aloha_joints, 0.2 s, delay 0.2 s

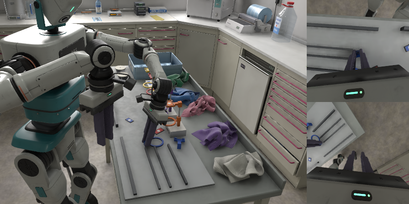R joints 115 66 -93 108 -74 106 62, 400 -331 253, 0 0 -100, -31 -95 0, 24. L joints 85 8 -99 71 -77 76 -80, 456 -32 27, -20 -17 -97, -63 77 0, 15. Torso joints 402. Base. Camera 662 -929 738, -17 85 -49, 98 22 3
[1.475, 0.144, -1.724, 1.243, -1.345, 1.326, -1.401, 0.12, 2.006, 1.157, -1.622, 1.893, -1.291, 1.844, 1.084, 0.19, 0.402, 0.000, 0.000, 0.000]

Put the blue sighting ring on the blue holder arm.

[1.546, 0.202, -1.689, 1.370, -1.315, 1.371, -1.326, 0.00, 2.006, 1.157, -1.621, 1.894, -1.291, 1.844, 1.084, 0.19, 0.402, 0.000, 0.000, 0.000]
